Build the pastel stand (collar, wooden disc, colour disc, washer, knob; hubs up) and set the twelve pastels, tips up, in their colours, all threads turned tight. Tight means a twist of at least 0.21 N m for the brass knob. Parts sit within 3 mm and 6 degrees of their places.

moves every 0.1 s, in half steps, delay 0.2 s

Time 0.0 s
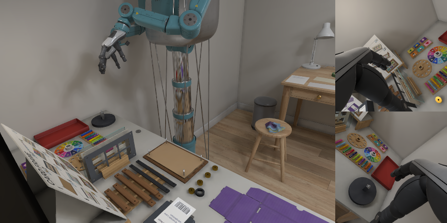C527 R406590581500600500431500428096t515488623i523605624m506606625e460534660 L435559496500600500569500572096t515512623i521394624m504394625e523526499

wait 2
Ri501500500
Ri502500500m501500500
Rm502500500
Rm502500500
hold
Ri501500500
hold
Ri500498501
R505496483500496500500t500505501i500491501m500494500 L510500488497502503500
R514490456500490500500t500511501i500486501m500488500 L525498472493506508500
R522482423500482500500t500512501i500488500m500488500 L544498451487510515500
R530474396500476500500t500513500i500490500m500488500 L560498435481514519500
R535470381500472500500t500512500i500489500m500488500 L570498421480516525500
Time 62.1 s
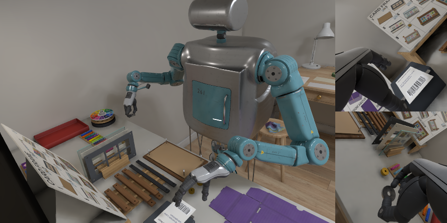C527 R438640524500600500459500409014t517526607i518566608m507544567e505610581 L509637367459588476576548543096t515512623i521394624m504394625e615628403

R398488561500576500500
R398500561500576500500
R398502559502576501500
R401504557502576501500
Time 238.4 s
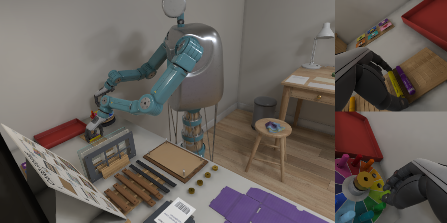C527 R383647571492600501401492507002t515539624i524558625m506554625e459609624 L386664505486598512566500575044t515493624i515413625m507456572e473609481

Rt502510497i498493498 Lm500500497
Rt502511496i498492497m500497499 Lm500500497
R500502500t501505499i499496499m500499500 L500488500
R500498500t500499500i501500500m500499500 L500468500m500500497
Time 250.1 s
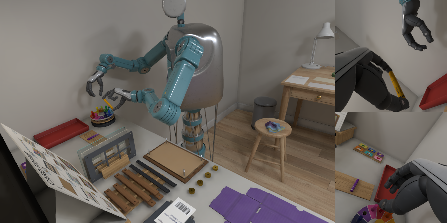C527 R388615547508596472423488437024t515527625i524567625m507566626e449598624 L414616517417556496555580478044t515494625i515414626m507455563e492600444

R530446442483442486500
R529454448485446487500 L500500500
R529466453486452490500
R531492459490464493500
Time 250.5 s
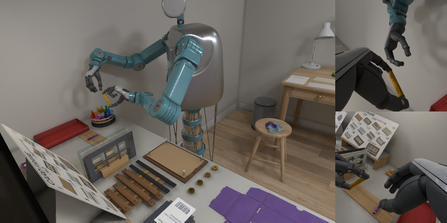C527 R395603535530590468456483412024t515527625i524567625m507566626e442589614 L412614520412547505544585471044t515494625i515414626m507455563e492599443

R531518468493478496500e501490471
R526534477497490497500e504508493
R522540484e508520502
R518536489
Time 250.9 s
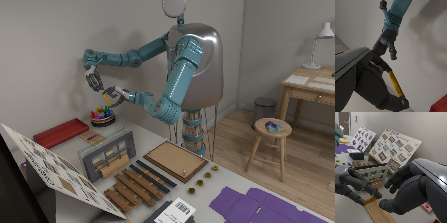C527 R402600526543585471481477405024t515527625i524567625m507566626e440581603 L412614520412547505544585471044t515494625i515414626m507455563e492599443

R515526492
R508516496
hold
hold
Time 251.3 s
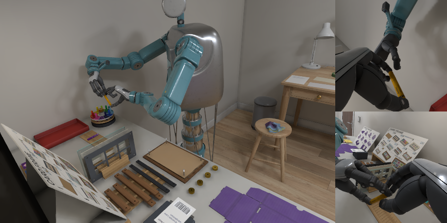C527 R406607523544585471482477404024t515527625i524567625m507566626e442586603 L412614520412547505544585471044t515494625i515414626m507455563e492599443

R500500500
hold
Rt500506500i500496501m500494500
hold
Rt500506500i500495500m500494500
Rt500506500i500493500m500494500
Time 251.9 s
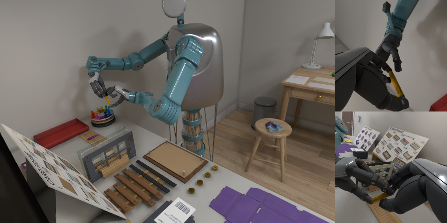C527 R407608523544585471482477404019t515530625i524565626m507563626e442586603 L412614520412547505544585471044t515494625i515414626m507455563e492599443

Rt500505500i500493500m500494500 Lt500487499i502513499
Rt500506500i500493500m500494500
Rt500502499i500493499m500498499
Rt500504499i499497499m500498499
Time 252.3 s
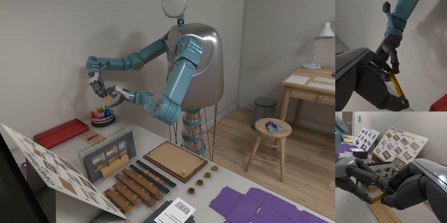C527 R407608523544585471482477404006t515536625i524558626m507556626e442586603 L412614520412547505544585471044t515494624i515414625m507455563e492599443

Rt501509497i499496498m499496498
Rt501513496i498496498m499494498
Rt501511496m499496498
Rt501510497 L500500500
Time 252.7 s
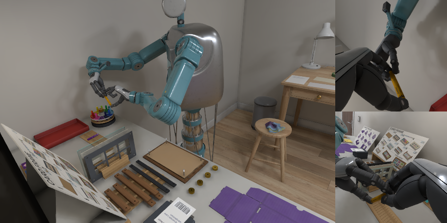C527 R407608523544585471482477404003t515537625i524556626m506555626e442586603 L412614520412547505544585471044t515494624i516414625m507455563e492599443

Rt501509497m500497498
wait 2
R498500499 L498502499t500494500i500506500
R494502500 L496502501t500501500i500501500
R492504500 Li500499500
R489506501 L502498501t500502500i500499500
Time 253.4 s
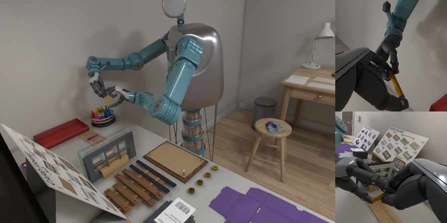C527 R406608523544585471482477404003t515537624i524556626m506554625e442586603 L412614520412547505544585471045t515494624i516414625m507455563e492599443

R479512502 L520490498t500502500i500498500
R466518508501504503500e489474495 L530486497503498497500t500503500i500497500
R461520526503520509500e494504540 L513500493509486486500t500505500i500493500m500501504
R457520552507538517500e505542585 L482524490513472471500m500502507
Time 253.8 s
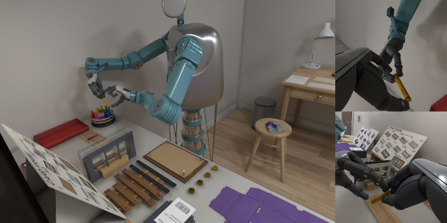C527 R403610523544585471481477405002t515538624i524556626m506554625e442584601 L414613520412547505544585471048t515497624i515412625m507455563e493599443

R457522571508552521500e520560611 L455542490519460458500t500502500m500502507e459526550
R457522577509562526500e532558608 L441554486523454453500m500500506e449526564
R457522577513566527500t501510497i499493498e536550595 L436558482526450449500m500499505
R457520577515566526500t501512496i499493497m500496498e535538576 L435562480530450451500
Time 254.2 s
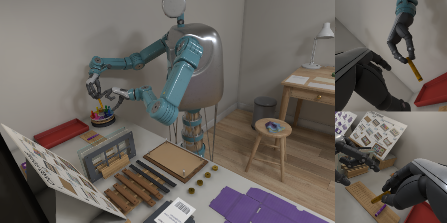C527 R393615534524591466457478412002t515538624i524556626m506554625e442589615 L409619517425566494567574492054t515501624i515406625m507458570e489602448

R456520576516564524500 L433562479537450455500
R457520572518562522500i498493497 L432562477541450460500
R459522565517556518500 L436562476542452465500
R464524556516550515500 L438560477543454469500
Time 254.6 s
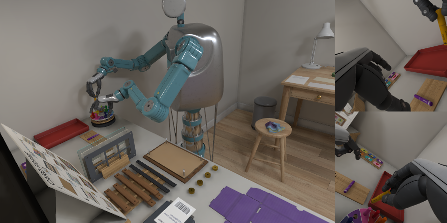C527 R383619551492596473425476438002t515538624i525556625m506554625e450597631 L397633513456589491583544534055t515501624i515406625m507457574e480606462

R472534542513538512500 L446558479541458475500
R484544524508524507500 L455558482536464480500
R493548510 L467554486525474487500
R497540503 L478546489515484492500
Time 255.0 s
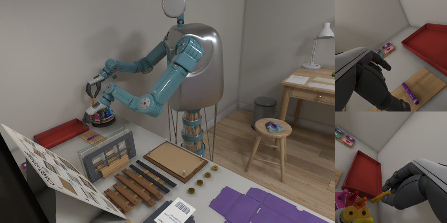C527 R376625562476596488412473462002t515538624i524556625m506554625e454602632 L386646510477597509573511568055t515501624i515406625m507457574e473607475

R499526502502500501500 L491528495508492496500
hold
L500500500
hold
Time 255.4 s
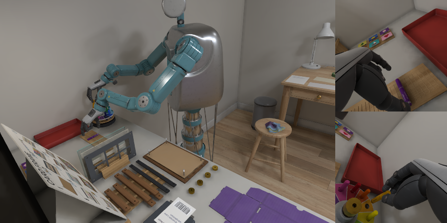C527 R375632563475596490411473464002t515538624i524556625m506554625e456605631 L382654509482597516565499576055t515501624i515406625m507457574e470607481

hold
R504518501499500504500 L500512500e499498497
R505534504496500505500 L500522500
R505532504 L500526500
R501518503 L501524503
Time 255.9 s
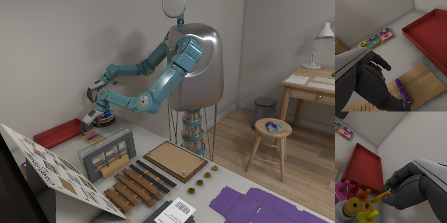C527 R375633563474596490411472464002t515538624i524556625m506554625e457606632 L382655509482597516566500576055t515501624i515406625m507457574e470607481

R502510501 L502522501
R504506501503500499500 L500520500
R494502498506500487500 L500518500
R483500493510500476500 L500516500
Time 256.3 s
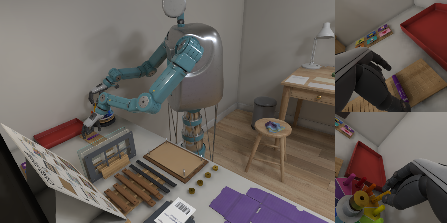C527 R376638563473595488412470464002t515538624i524556625m506554625e459608632 L382660509482597516566500575055t515501624i515406625m507457574e471608482

R476500489514500467500 L498514499
R476500489514500467500 L498510499
R485498493509500478500 L500504500
hold
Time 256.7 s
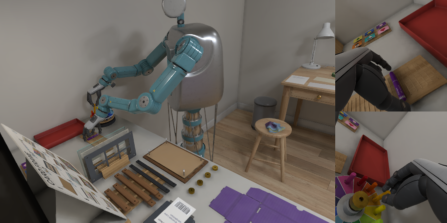C527 R374639563487599495408486463002t515538624i524556625m506554625e453603627 L382664509482597516565500576055t515501624i515406625m507457574e471608484

hold
hold
hold
hold
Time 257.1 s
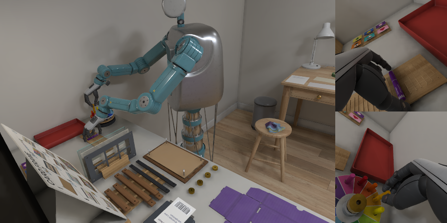C527 R373639562497600499407497462002t515538624i524556625m506554625e449599622 L382664509482597516566500576055t515501624i515406625m507457574e471608484

R500508500501500498500 L500500500t500494500i499506500
R500514500
R500520500 Lt500494500i500505500
R500524500 Lt500494500i500505500
R498524499497500501500 Lt500494500i500505500
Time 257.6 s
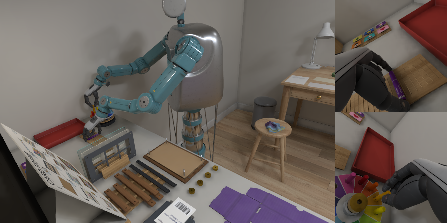C527 R372640562498600499407497462002t515538624i524556625m506554625e449599622 L382664509482597516566500576049t515497624i515410625m507457574e471608484

R497520497495500503500 Lt500498500i500502500
R496516499496500501500 Lt501494500i501506500m500500499
R498514499 Lt501489500i501511500m500500497
Lt501487500i501513500
